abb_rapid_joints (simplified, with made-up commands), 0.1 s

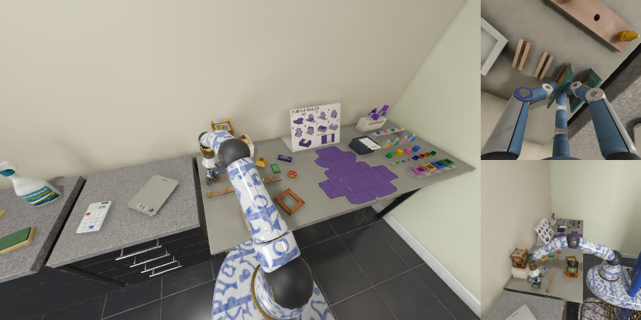R joints -9 59 5 63 -5 58 -76, 647 118 43, 0 0 -100, 0 100 0, 5, tips 0 -13 147, 9 6 147, -6 4 148. Torso joints 582. Base. Camera 19 129 759, 68 -19 -70, -27 -96 0
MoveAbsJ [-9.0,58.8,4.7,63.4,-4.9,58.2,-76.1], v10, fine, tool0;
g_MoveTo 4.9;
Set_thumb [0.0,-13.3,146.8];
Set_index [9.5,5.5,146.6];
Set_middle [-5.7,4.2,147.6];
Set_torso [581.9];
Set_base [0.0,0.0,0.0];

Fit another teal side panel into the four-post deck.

MoveAbsJ [-9.0,57.8,4.8,63.5,-4.8,59.1,-76.1], v40, fine, tool0;
g_MoveTo 0.0;
Set_thumb [0.0,3.7,137.8];
Set_index [-10.5,-5.5,133.6];
Set_middle [11.3,-6.8,132.6];
